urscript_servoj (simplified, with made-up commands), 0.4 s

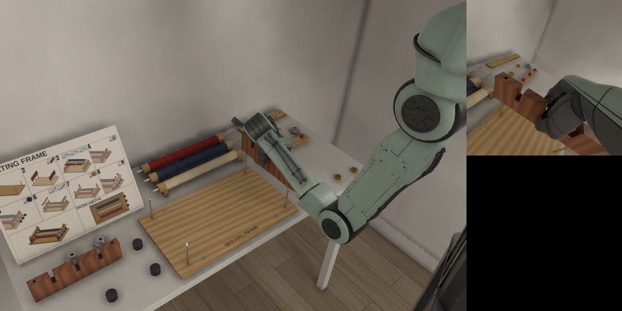R joints 16 9 104 -39 -99 80, 519 -262 989, 16 -7 -98, -25 -97 3, 16, tips 20 37 148, 27 73 150, 5 72 149, -16 70 145. Torso joints 789. Base. Camera 55 718 1871, 41 -66 -63, -83 -55 4
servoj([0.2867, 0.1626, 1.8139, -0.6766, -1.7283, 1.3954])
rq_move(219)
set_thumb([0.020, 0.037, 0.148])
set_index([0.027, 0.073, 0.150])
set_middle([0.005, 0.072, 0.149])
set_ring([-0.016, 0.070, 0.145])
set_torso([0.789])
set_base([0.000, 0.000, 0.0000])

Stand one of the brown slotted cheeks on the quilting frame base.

servoj([0.2906, 0.1518, 1.7957, -0.6755, -1.6920, 1.4064])
rq_move(252)
set_thumb([0.020, 0.059, 0.141])
set_index([0.026, 0.059, 0.145])
set_middle([0.005, 0.068, 0.147])
set_ring([-0.016, 0.067, 0.144])
set_base([0.000, 0.000, 0.0005])
